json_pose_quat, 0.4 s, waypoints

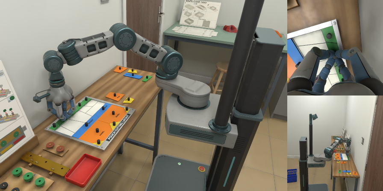R 605 262 29, 0 0 -100, 40 -92 0, 7, tips 0 -14 156, 14 0 157, 0 12 157, -12 0 157. Base. Camera 66 929 634, 22 -82 -53, -96 -27 3
{"arm": {"position": [0.605, 0.262, 0.029], "rotation": [0.001, 0.979, 0.202, -0.001], "gripper": 0.007, "thumb": [0.000, -0.014, 0.156], "index": [0.014, 0.000, 0.157], "middle": [0.000, 0.012, 0.157], "ring": [-0.012, 0.000, 0.157]}, "base": [0.000, 0.000, 0.000]}

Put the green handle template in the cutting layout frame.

{"arm": {"position": [0.605, 0.262, 0.031], "rotation": [0.001, 0.979, 0.202, 0.000], "gripper": 0.017, "thumb": [0.000, -0.018, 0.156], "index": [0.019, 0.000, 0.157], "middle": [0.000, 0.018, 0.157], "ring": [-0.016, 0.000, 0.157]}}
